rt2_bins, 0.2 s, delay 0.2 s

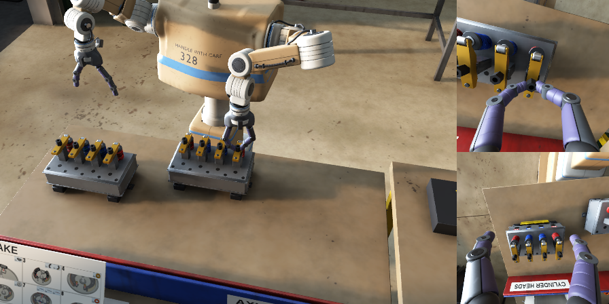R 324 -306 299, 0 0 -100, 0 100 0, 126, tips 0 -74 146, 0 74 147. L 315 193 180, 0 0 -100, -37 93 0, 8, tips 0 10 145, 0 -15 146. Base. Camera 1322 510 1142, -69 -24 -68, -34 94 1

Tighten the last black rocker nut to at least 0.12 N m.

0 128 128 128 128 128 128 0 128 128 128 128 128 128 128 128 128 128 128 43 255 128 128 128 128 128 128 128 128 128
